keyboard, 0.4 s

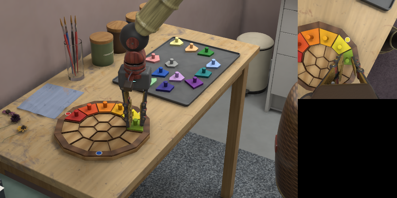R -45 826 1202, -1 100 0, 99 1 -16, 27. Base. Camera 1721, 0 53 85, 100 0 0

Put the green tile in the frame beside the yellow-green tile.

> d2 r19 w4
